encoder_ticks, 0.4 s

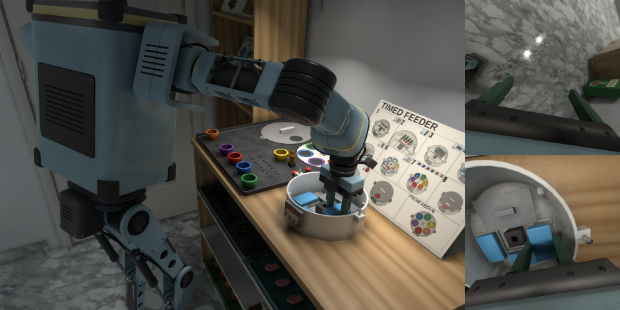R joints 78 105 -103 107 84 -54 -152, 211 -603 861, -1 -2 -100, -41 -91 2, 41. L joints 30 18 -119 36 -91 45 -122, -17 321 458, -62 17 -76, -26 87 41, 110. Torso joints 494. Base. Camera -585 -829 1454, 71 52 -47, 58 -81 -1
2938,3244,881,3265,3004,1436,316,41,2386,2257,694,2460,1011,2559,664,110,494,0,0,2048

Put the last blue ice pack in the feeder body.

2930,3236,863,3238,3024,1462,299,35,2386,2257,694,2459,1012,2559,664,110,494,0,0,2048
